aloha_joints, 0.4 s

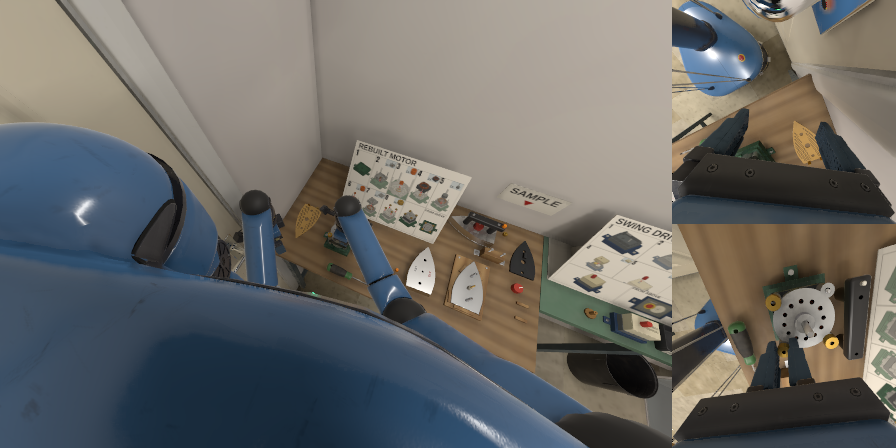R joints -47 22 74 0 -95 137, 412 138 105, 0 -1 -100, 100 -1 0, 16. L joints 32 -14 125 0 -111 -70, 298 351 157, 1 0 -100, 61 79 0, 94. Torso joints 817. Base. Camera 87 26 903, 41 19 -89, 42 -91 0
[0.560, -0.249, 2.188, 0.006, -1.934, -1.215, 1.00, -0.817, 0.376, 1.284, -0.001, -1.666, 2.398, 0.17, 0.817, 0.000, 0.000, 0.000]

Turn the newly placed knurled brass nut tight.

[0.560, -0.249, 2.188, 0.006, -1.934, -1.215, 1.00, -0.814, 0.377, 1.281, 0.005, -1.666, 2.912, 0.29, 0.817, 0.000, 0.000, 0.000]
